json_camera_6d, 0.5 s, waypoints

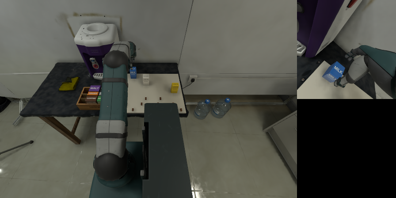R -130 -276 1014, 0 61 79, 1 -79 61, 83, tips 15 -2 124, 24 96 126, 7 95 126. Base. Head -90 52. Camera 1533, 0 -61 -79
{"arm": {"position": [-0.130, -0.276, 1.014], "rotation": [-1.000, -0.009, 0.004, 0.010, -0.789, 0.614], "gripper": 0.083, "thumb": [0.015, -0.002, 0.124], "index": [0.024, 0.096, 0.126], "middle": [0.007, 0.095, 0.126]}, "base": [0.000, 0.000, 0.000], "head": [-1.570, 0.909]}

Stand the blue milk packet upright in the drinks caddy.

{"arm": {"position": [-0.130, -0.251, 1.050], "rotation": [-1.000, 0.011, 0.005, -0.005, -0.789, 0.614], "gripper": 0.054, "thumb": [0.015, 0.012, 0.124], "index": [0.024, 0.080, 0.126], "middle": [0.006, 0.082, 0.126]}, "base": [0.000, 0.000, 0.000], "head": [-1.567, 0.909]}
